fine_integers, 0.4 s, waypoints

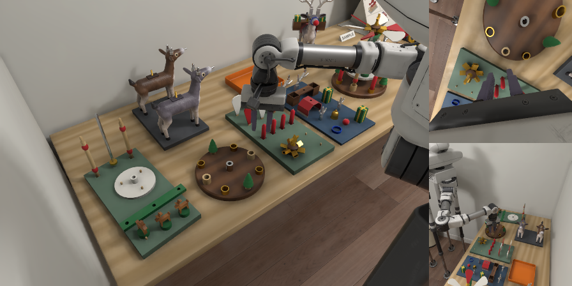R 650 43 113, -1 0 -100, 51 86 0, 28. Base. Camera 43 370 679, 71 -22 -67, -33 -94 -4
64952,4277,11333,-8279,-30251,24,2783,0,0,0

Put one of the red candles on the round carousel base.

69727,591,10425,-8290,-30315,-12,2783,2,11,-2
